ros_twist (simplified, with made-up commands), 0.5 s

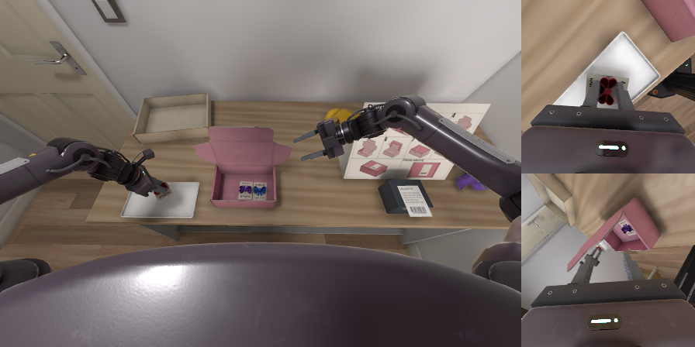R 492 -134 1070, 0 83 -56, -62 -43 -65, 55. L 416 375 938, 17 -19 -97, -76 -65 -1, 30. Base. Head 0 60. Camera 122 1 1552, 50 0 -87, 0 -100 0

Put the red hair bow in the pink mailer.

right_twist: {linear: {x: 0.044, y: 0.049, z: 0.044}, angular: {x: 0.44, y: 0.30, z: -0.15}}
right_gripper: {position: 0.055}
left_twist: {linear: {x: 0.037, y: -0.157, z: 0.029}, angular: {x: 0.00, y: 0.00, z: -0.70}}
left_gripper: {position: 0.028}
cmd_vel: {linear: {x: 0.000, y: 0.000}, angular: {z: 0.000}}
head: {pan: 0.00, tilt: 0.00}
